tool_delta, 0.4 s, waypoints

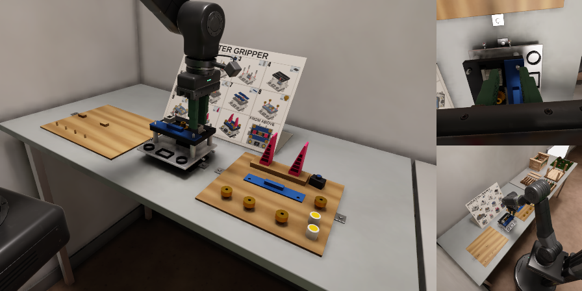R -30 274 627, -1 100 -1, -51 -1 -86, 28. Base. Camera 399, 3 47 88, 100 -7 0

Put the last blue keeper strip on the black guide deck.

R652481549500500500500 B500500500
